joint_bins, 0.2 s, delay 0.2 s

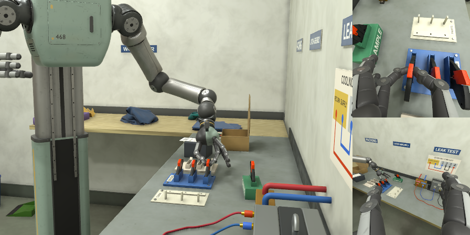R joints -14 45 30 116 -65 35 122, 455 -264 436, 42 91 -7, 89 -40 20, 126, tips 0 -75 145, 23 74 147, 0 74 147, -23 74 147. L joints -24 35 22 96 -58 -13 104, 421 403 77, 54 -37 -76, -65 -76 -9, 2, tips 0 10 143, 23 -78 145, 0 -10 146, -23 -78 145. Torso joints 906. Base. Camera 1595 -495 477, -83 53 -15, 54 84 0

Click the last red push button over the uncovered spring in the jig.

128 128 128 128 128 128 128 255 128 128 128 128 128 128 128 128 128 128 128 128 129 128 127 126 129 128 127 0 128 128 128 128 128 128 128 128 128 128 128 128 128 128 128 128
